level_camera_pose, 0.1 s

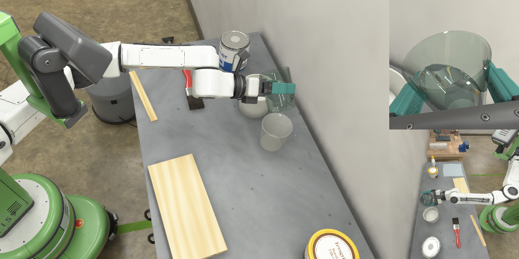R 243 688 610, 96 24 16, 28 -69 -67, 85. Camera 872, 0 83 56, 100 0 0
R561672402596524516528431433085

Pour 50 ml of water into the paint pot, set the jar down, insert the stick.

R560672406596523516528427437075
